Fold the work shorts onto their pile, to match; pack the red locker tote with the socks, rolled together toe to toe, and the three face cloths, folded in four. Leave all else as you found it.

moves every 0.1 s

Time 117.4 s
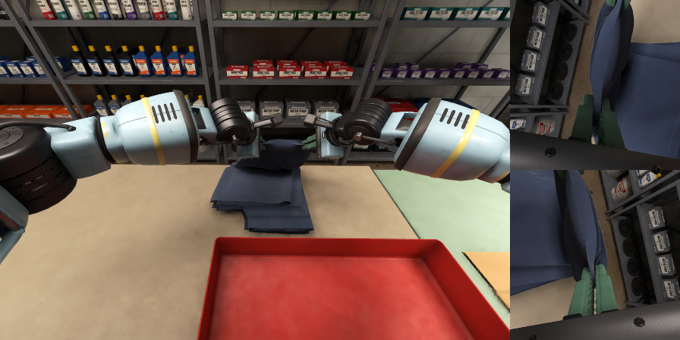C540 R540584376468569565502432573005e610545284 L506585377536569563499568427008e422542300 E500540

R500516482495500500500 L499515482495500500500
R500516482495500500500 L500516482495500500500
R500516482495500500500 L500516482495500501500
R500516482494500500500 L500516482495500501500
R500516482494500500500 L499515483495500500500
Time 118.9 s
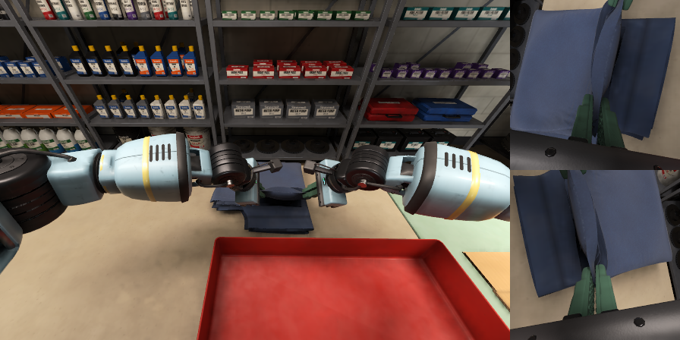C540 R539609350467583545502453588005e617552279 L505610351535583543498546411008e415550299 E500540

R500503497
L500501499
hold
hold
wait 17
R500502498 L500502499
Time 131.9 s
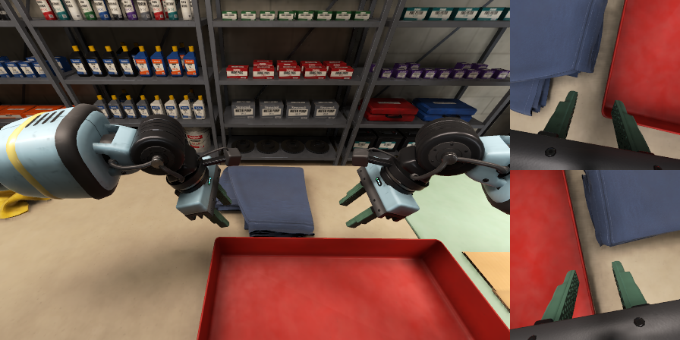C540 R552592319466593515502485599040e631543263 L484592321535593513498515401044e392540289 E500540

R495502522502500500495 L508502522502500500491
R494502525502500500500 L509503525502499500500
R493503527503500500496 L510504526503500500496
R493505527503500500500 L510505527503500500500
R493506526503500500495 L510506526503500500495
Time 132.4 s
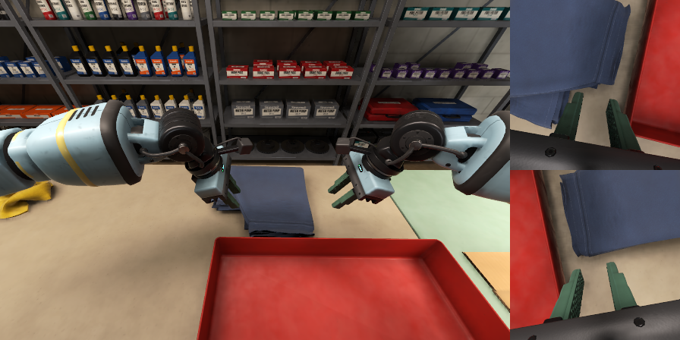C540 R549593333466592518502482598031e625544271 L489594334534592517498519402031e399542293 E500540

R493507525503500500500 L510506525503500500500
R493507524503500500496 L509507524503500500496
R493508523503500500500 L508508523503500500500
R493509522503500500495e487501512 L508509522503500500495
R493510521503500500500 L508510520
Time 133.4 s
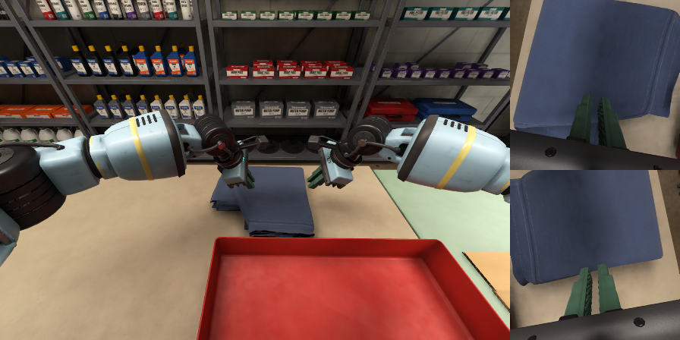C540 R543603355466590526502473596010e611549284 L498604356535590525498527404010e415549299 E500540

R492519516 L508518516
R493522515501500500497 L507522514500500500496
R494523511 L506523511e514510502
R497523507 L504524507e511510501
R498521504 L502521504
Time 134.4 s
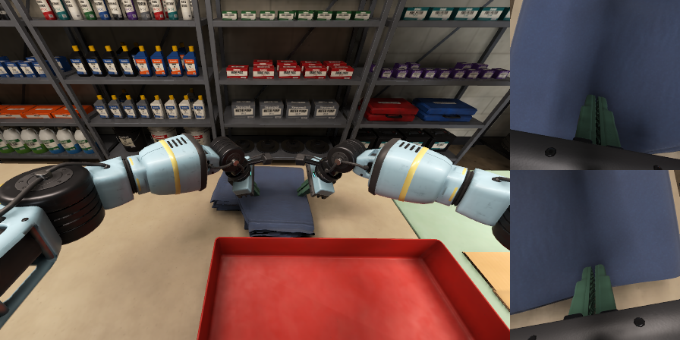C540 R539621363466590527502472596003e603558288 L502622364535590525497527404002e425558300 E500540

R500501500500500500506
hold
hold
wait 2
R500501501 L500502501
R500502502 L500501502
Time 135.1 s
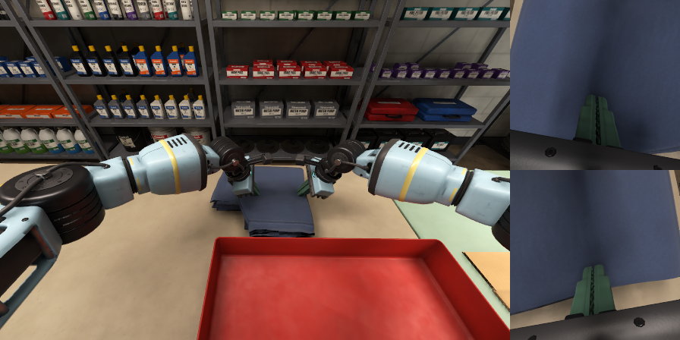C540 R539621363466590527502472596002e603558288 L502622364535590525497527404002e425558300 E500540

R500502504 L500501504
R501501505 L500501505
R501501507 L500501506
R500501507 L500501507
R500501508 L500502508
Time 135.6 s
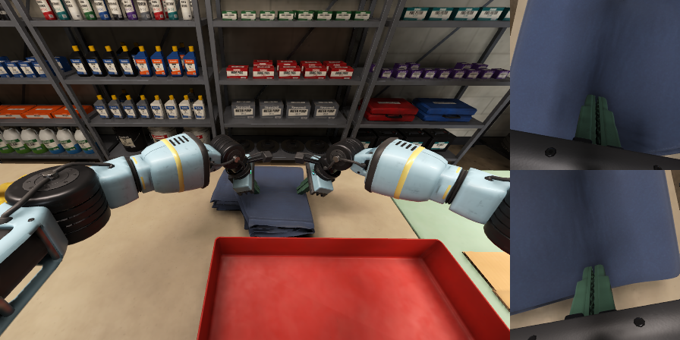C540 R539622366466590527502472596002e601559289 L502622366535590525497527404002e427559300 E500540

R500501508 L499501509
R500501509 L499501509
R500501508 L500501509
R500501507 L500502508
R500501507 L500501507
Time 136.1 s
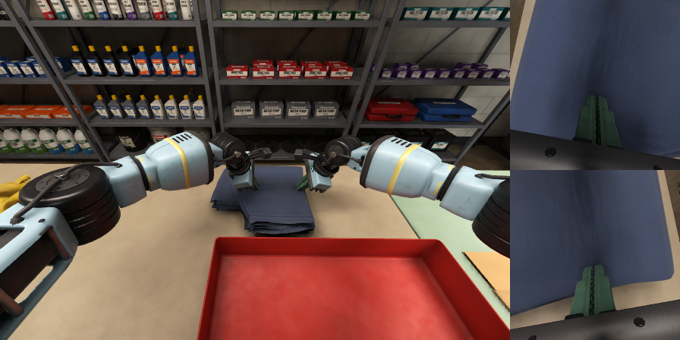C540 R539622369466590527502472596002e598559291 L502622370535591525497527404002e431559300 E500540

R500501506 L500501505
R500501504 L500501504
L500501503
R500501502
hold
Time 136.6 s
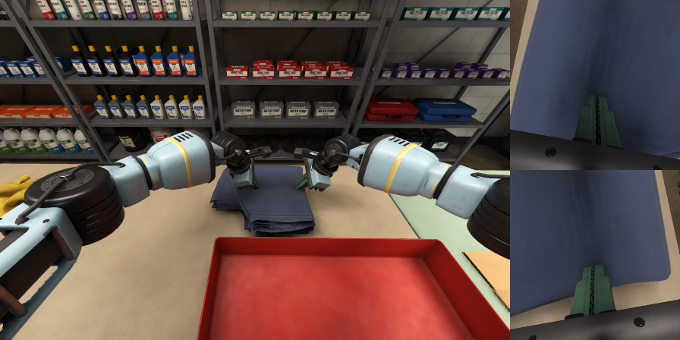C540 R539622371466590527502472596002e596559291 L502622372535591525497527404002e433559300 E500540

hold
R500501503 L500501503
R500501505 L500501505
R499501505 L500502505
R499501505 L500502505
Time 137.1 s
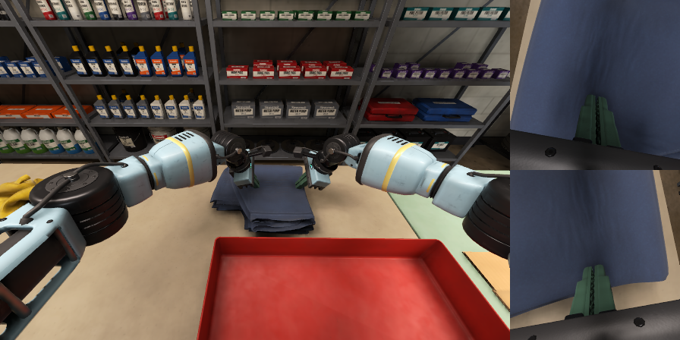C540 R539622372466590527502472596002e595560292 L502622373535591525497527404002e434560300 E500540

hold
hold
hold
R500495501 L500496501
R500489500500500500505 L500491500501500500505
R500482499 L499484499
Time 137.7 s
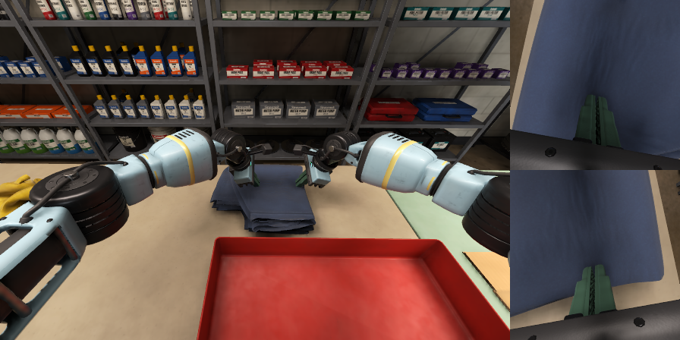C540 R539620373466590527502472596003e595558292 L502620373535590525498527404002e434559300 E500540

R502478495500500500507 L498479496500500500507
R505474489 L496474490
R509474483500500500506e521482492 L492474483500500500506
R512475479 L488475478
R512477476499500500505 L487477476500500500505
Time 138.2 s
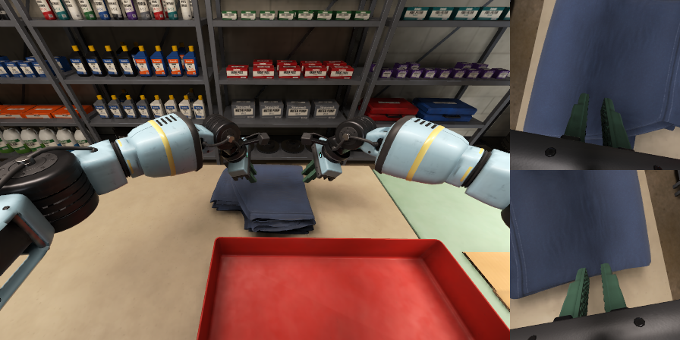C540 R543606366466590527502472596017e604551288 L499607367535590526498528404017e423551300 E500540

R511481476 L487480476499500500500
R509483477498500500505 L487483476498500500505
R508486477497500500500 L486485476497500500500
R506486477497500500504 L485485477497500500504
R506487477497500500500 L484487477497500500500
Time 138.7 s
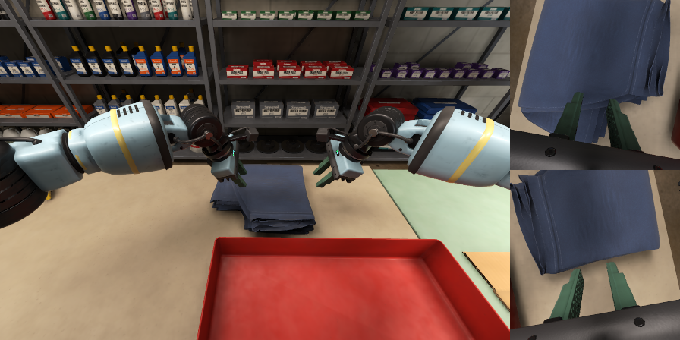C540 R547597353466591524502475597031e615546281 L491598354535591523498525403031e409545297 E500540

R506486477497500500505 L482487476497500500505e476489490
R505487476497500500500 L481488476496501500500
R505489475497499500505 L480489476496501500505
R504491475496500500500 L479491476497500500500
R504491475496500500504 L478491475497500500504
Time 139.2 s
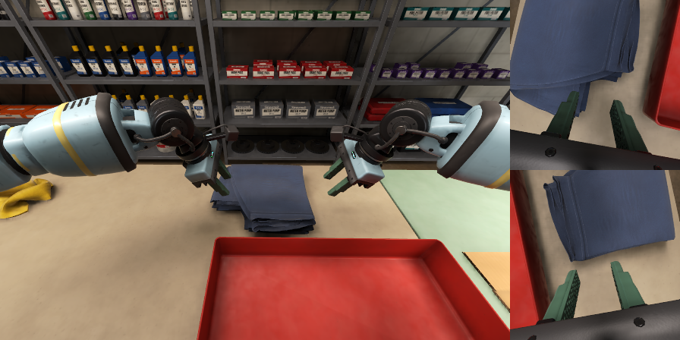C540 R550591340466592520502480598041e621543274 L480592341535592518498520402041e395541291 E500540

R503492474497500500500 L476492475497500500500
R502494474497500500503 L476494475497500500503
R501496477497500500500 L478496478497500501500
R501498482e506494492 L482498482
R501499486498499500500e505497494 L486499486498500500500
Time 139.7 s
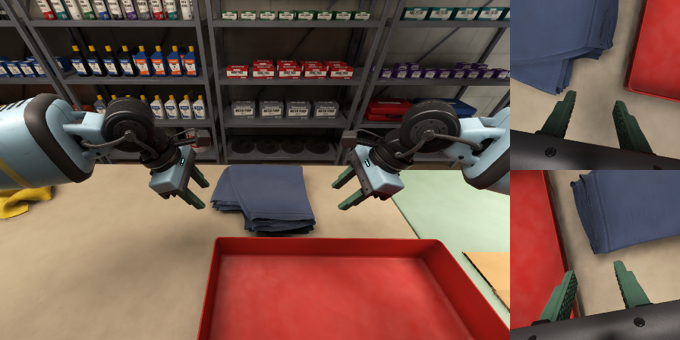C540 R551588328466593516503484599048e626541269 L469589330534593514498516401048e383540283 E500540

R500499490e503498496 L490500490
R500501494e502500498 L495501494
R500499499500500500503
hold
hold
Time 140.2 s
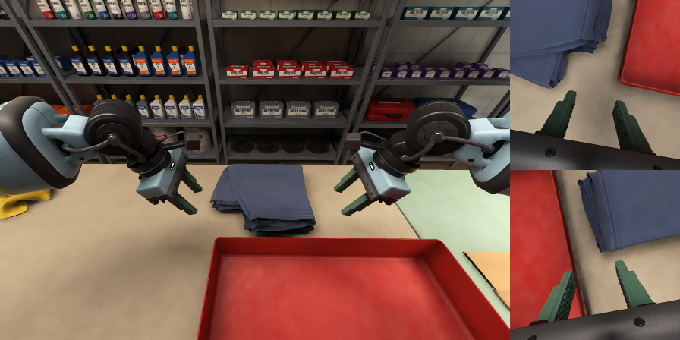C540 R551587325466593514502486599051e627541267 L466588326535593513498514401048e380540280 E500540

hold
hold
B500501500
B499503500
B498506500
L499500500 B498510500
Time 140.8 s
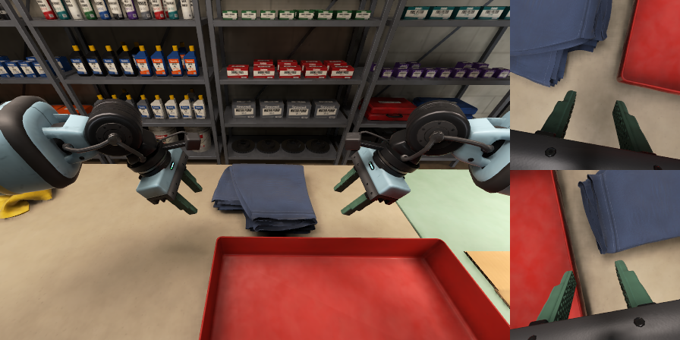C540 R551587325466593514502486599051e628541268 L466588326534593513498514401048e380540280 E500540

B497513500
B496516500
B495519500
B494522500
B494525501
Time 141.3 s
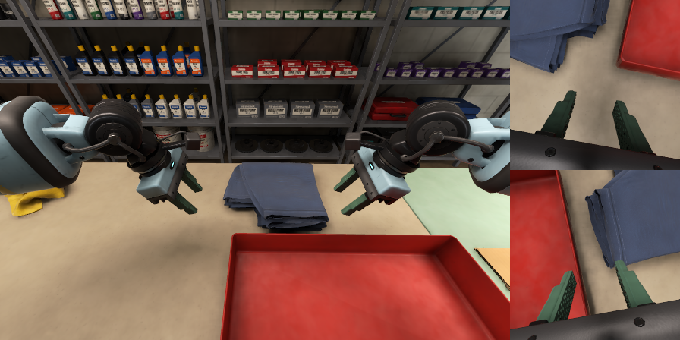C540 R551587325466593514502486599051e628541268 L466588326534593513498514401048e381540280 E500540

B493528501
B493530500
B492532500
B492534500
B491535501
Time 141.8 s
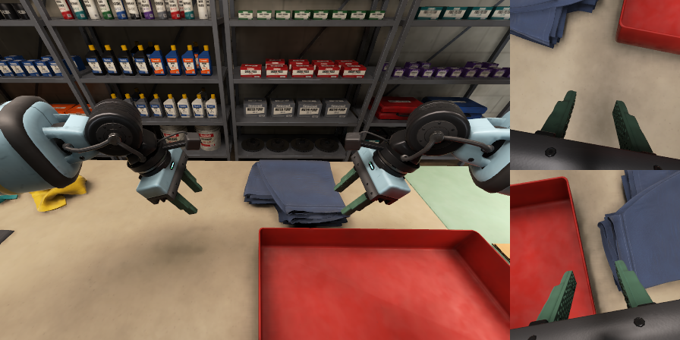C540 R551587325466593514502486599051e627541267 L466588326534593513498514401048e380540280 E500540

B491536501
B490538500
B490539500
B490540500
B490540501
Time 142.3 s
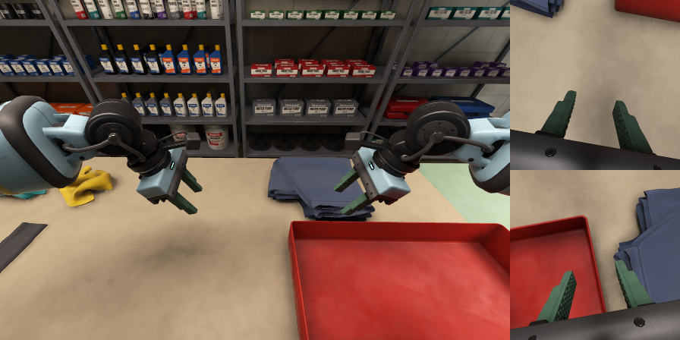C540 R551587325466593514502486599051e627541268 L466588326534593513498514401048e380541280 E500540

B490540501
B491539501
B491539500
B491538500
B490537500
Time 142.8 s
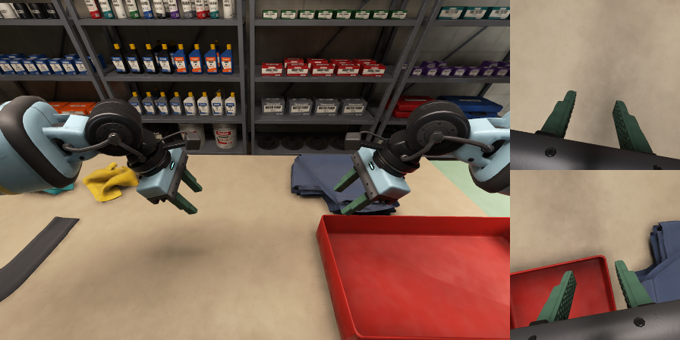C540 R551587325466593514502486599051e629541268 L466588326535593513498514401048e382540280 E500540

B491536500
B491534500
B492532501
B493530501
B493528500
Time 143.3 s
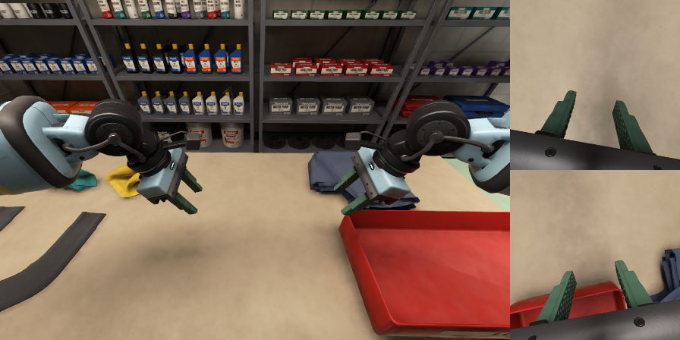C540 R551587325466593514502486599051e627541268 L466588326535593513498514401048e380541280 E500540

B494525500
B495522500
B495519500
B496516500
B497513500
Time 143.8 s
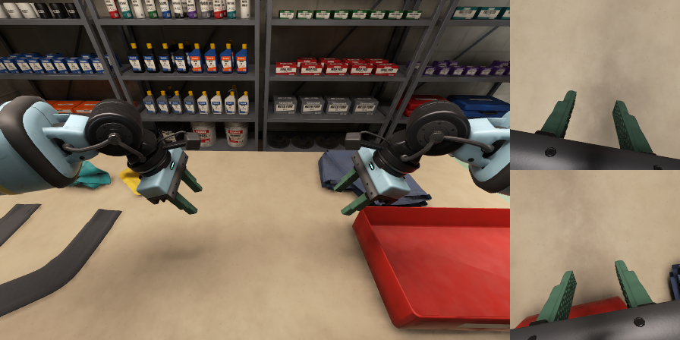C540 R551587325466593514502486599051e628541268 L466588326535593513498514401048e381541280 E500540

B497510500
B498507500
B499504501
hold
B501503502
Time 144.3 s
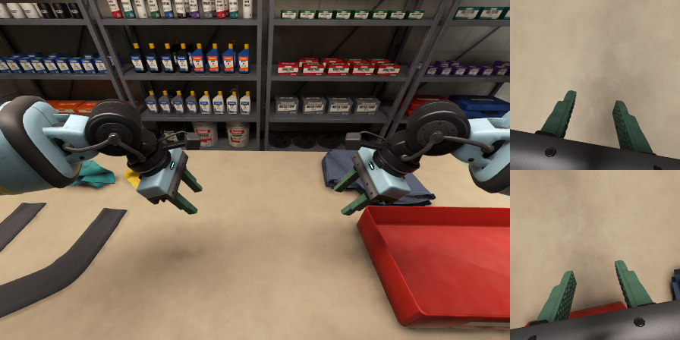C540 R551587325466593514502486599051e627541267 L466588326535593513498514401048e380540280 E500540

B501506503
R499500500 B501509505
B502511507
B503514509
B503517510
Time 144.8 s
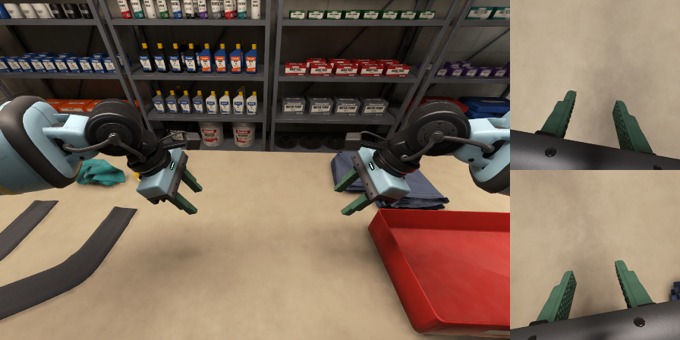C540 R551587325466593514502486599051e628541267 L466588326534593513498514401048e381541280 E500540

B503520511
B503522513
B504524515
B504527516
B504529517
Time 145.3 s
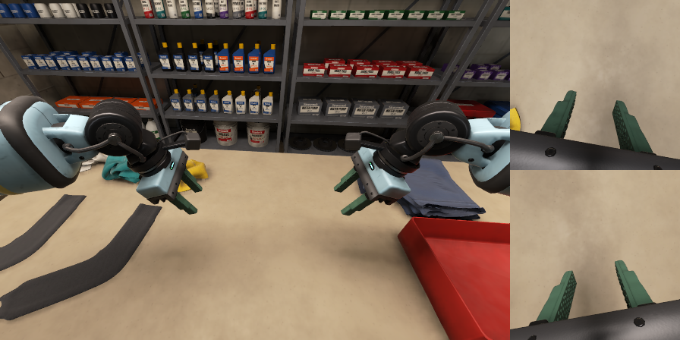C540 R551587325466593514502486599051e629541266 L466588326534593513498514401048e382540280 E500540

B505531518
B505532519
B505534520
B505535522
B506537523
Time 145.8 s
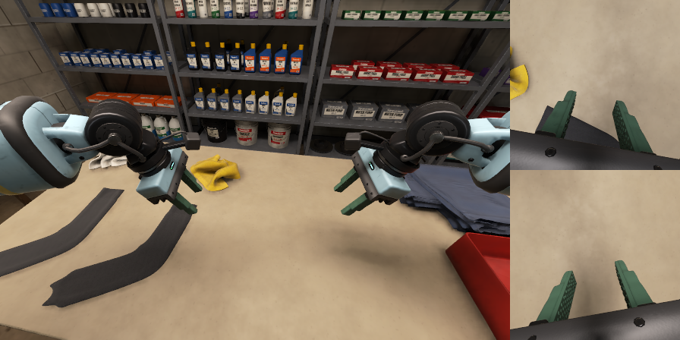C540 R551587325466593514502486599051e627541267 L466588326534593513498514401048e380540280 E500540

B506538523
B506539523
B506540523
B506540524
B506540524
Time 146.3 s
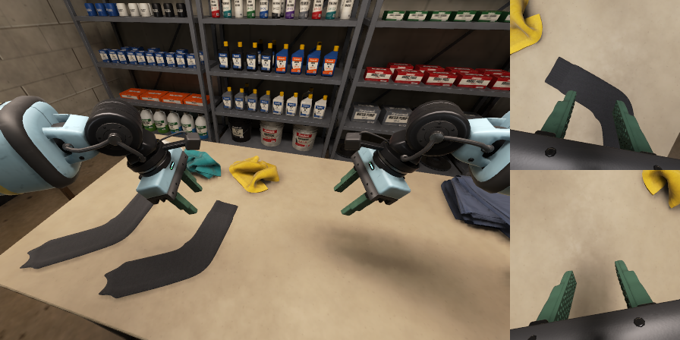C540 R551587325466593514502486599051e630541266 L466588326535593513498514401048e383540281 E500540

B506540524
B506540524
B506540525
B506540524
B506539523
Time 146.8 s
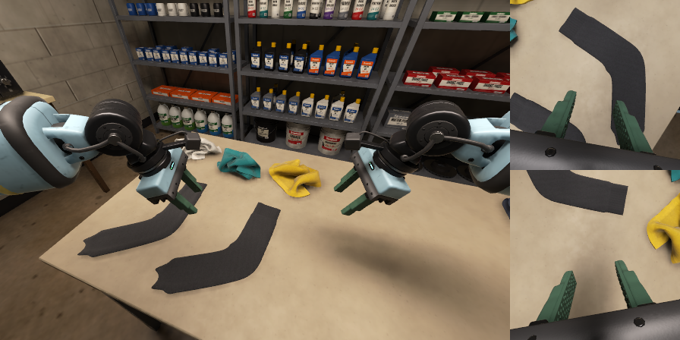C540 R551587325466593514502486599051e627541267 L466588326535593513498514401048e380540280 E500540

B506538523
B506537522
B505536521
B505534520
B505532520
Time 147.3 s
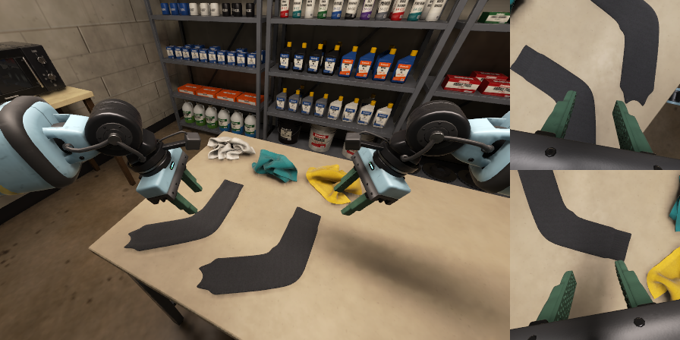C540 R551587325466593514502486599051e630541266 L466588326535593513498514401048e383541281 E500540

B505531519
B505529517
B504527516
B504524515
B503522513
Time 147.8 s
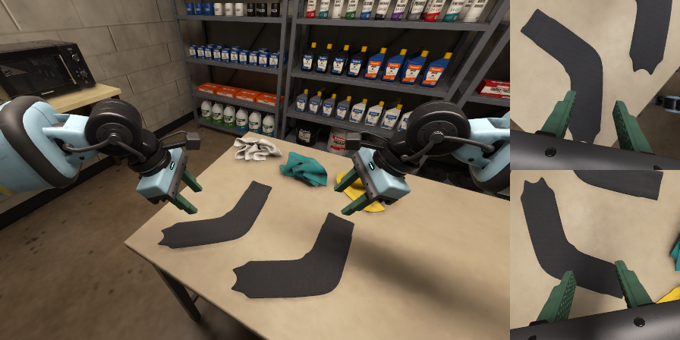C540 R551587325466593514502486599051e629541267 L466588326535593513498514401048e382541280 E500540

B503519511
B503517510
B503514509
B502511507
B501508505
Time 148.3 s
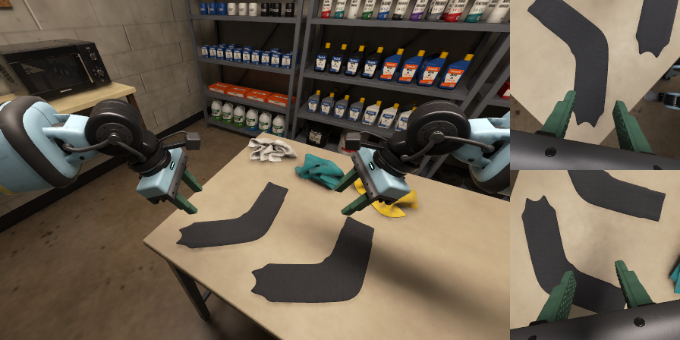C540 R551587324466593514502486599051e628541267 L466588326535593513498514401048e381540280 E500540

B501506503
hold
hold
hold
hold
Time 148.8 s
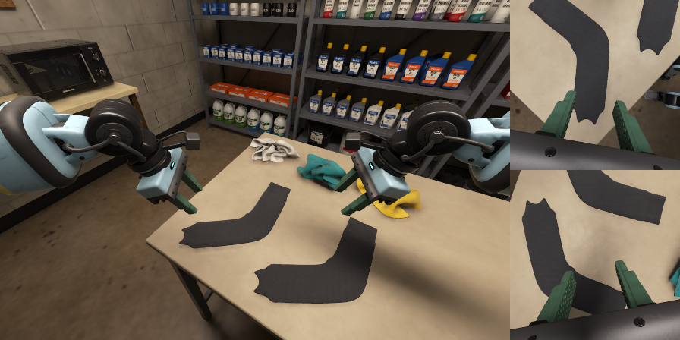C540 R551587325466593514502486599051e627541267 L466588326534593513498514401048e380541280 E500540

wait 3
L500500500
hold
hold
E499503
E496519
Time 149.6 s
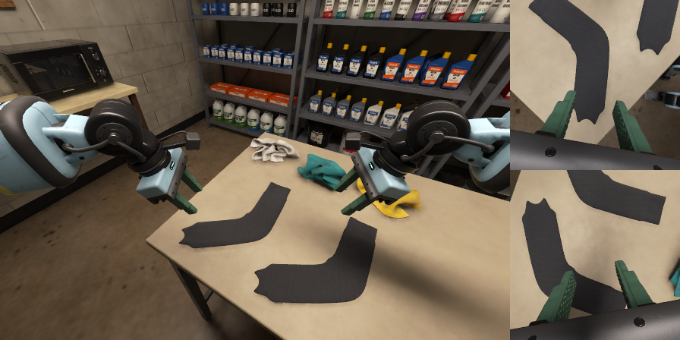C540 R551587325466593514502486599051e627541267 L466588326535593513498514401048e380540280 E500540

E491542
E488557
E489553
hold
hold
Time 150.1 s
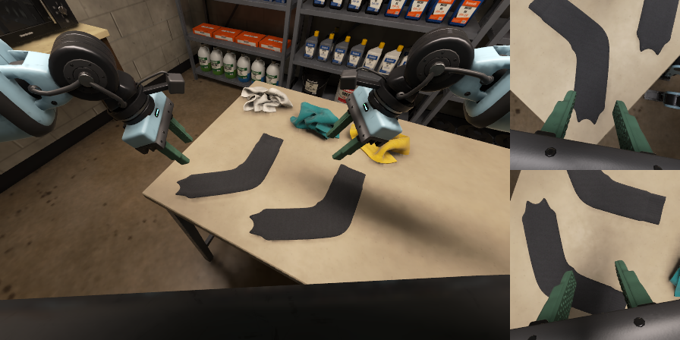C553 R546583330465593512497486599051e625536277 L461583327534593515503514401048e378536277 E497553

hold
hold
hold
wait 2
R503500502499501499500 L504500498499497500500
R507501503499502498497 L509501495498494501500
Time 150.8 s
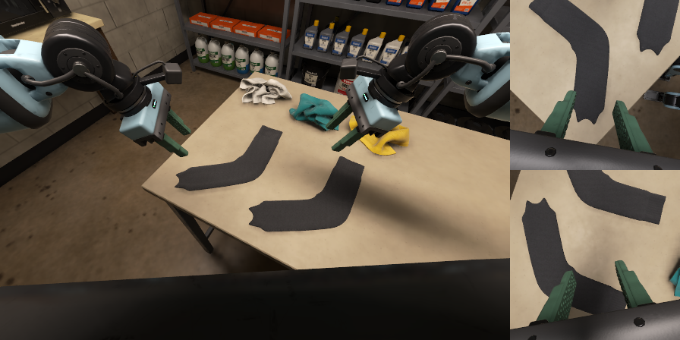C555 R545582330466593512497486599051e625535278 L461583327534593515504514401048e378535277 E497554

R511502505498504498500 L514502492497490501500
R514504507497505497500 L518503490496487502500
R515505508497506496500 L520504489495485502500
R516507508497507496500 L522506488495484502500
R516508508497507496500 L521507487495483502500
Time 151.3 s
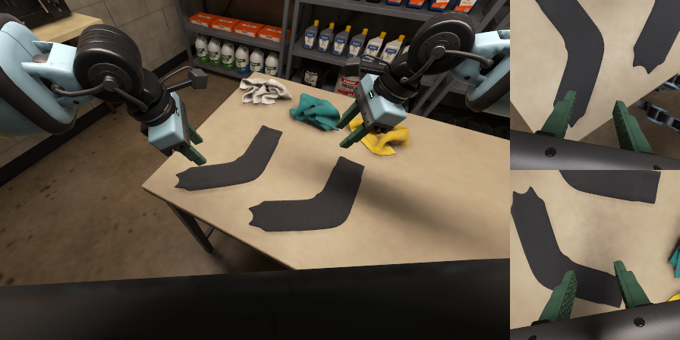C555 R553584334472596510506491599048e625535277 L471585322527595515529507404048e385533283 E497554

R516510507496507496500 L521508487495483502500
R515510507496507496500 L520510488494483502500
R515511507497507495500 L520511489494482502500
R514512507497507495500 L519512489494482502500e522497513
R514513507497507496497 L518513489495483502497
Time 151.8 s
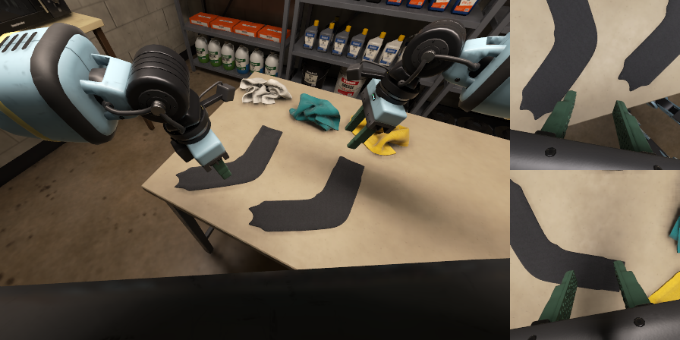C555 R561590338481598507519497598048e624537279 L481590315518598513558500418048e396532290 E497554

R513514506496507496500 L517513490495483502500
R512515505496507496500 L517514490494483502500
R511515505497507496500 L516515490494483502500
R511515505497506495500 L515516490495483502500
R511516504497507495500 L515516491495482502500
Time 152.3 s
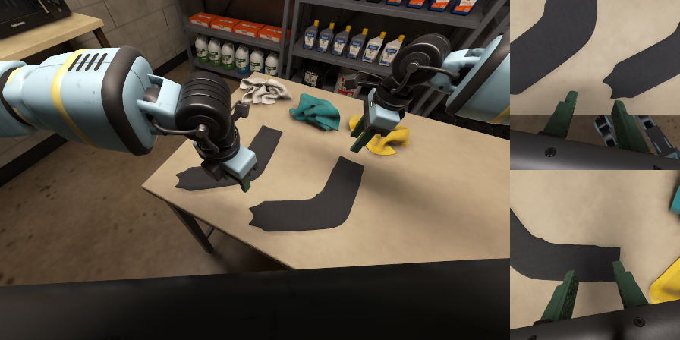C555 R568598341489599502531502595045e622539281 L490598310511599508580496441045e408535296 E497554

R510517504496507496500 L514516491494482502500
R510517503496507496500e495501505 L514516491494483502500
R509517503497507496500 L513517492495483502500
R508517503498506497500 L512518492496483501500
R508519503498505497497 L512518493497482501497
